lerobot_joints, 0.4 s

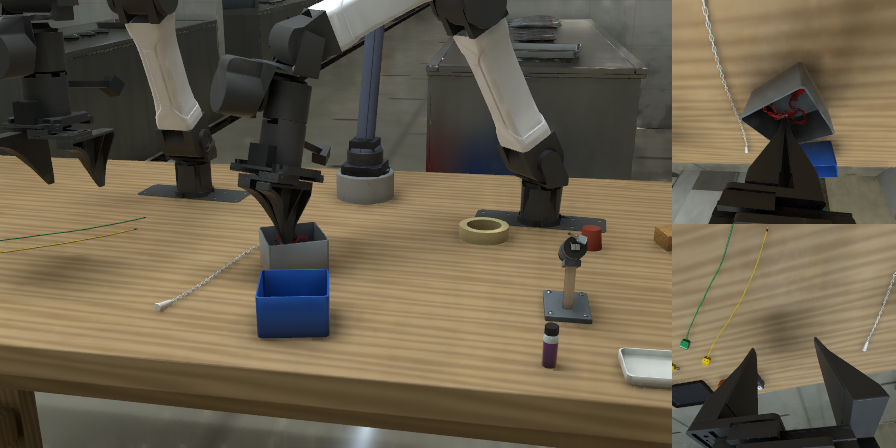R joints 1 22 78 77 89 -2, 397 -295 920, 5 1 -100, -5 100 1, 75. L joints 47 29 84 52 100 33, 353 -6 849, 29 -7 -95, 22 97 0, 0. Camera 1270 361 1196, -90 -29 -32, -31 95 -2
{"right_j1.pos": 0.6, "right_j2.pos": 21.7, "right_j3.pos": 78.3, "right_j4.pos": 77.2, "right_j5.pos": 89.2, "right_j6.pos": -2.0, "right_grip.pos": 100, "left_j1.pos": 46.9, "left_j2.pos": 29.0, "left_j3.pos": 83.8, "left_j4.pos": 52.4, "left_j5.pos": 99.6, "left_j6.pos": 32.8, "left_grip.pos": 0}

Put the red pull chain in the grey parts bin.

{"right_j1.pos": 0.6, "right_j2.pos": 21.7, "right_j3.pos": 78.3, "right_j4.pos": 77.2, "right_j5.pos": 89.2, "right_j6.pos": -2.0, "right_grip.pos": 100, "left_j1.pos": 46.9, "left_j2.pos": 29.4, "left_j3.pos": 85.9, "left_j4.pos": 50.7, "left_j5.pos": 99.7, "left_j6.pos": 32.7, "left_grip.pos": 32}
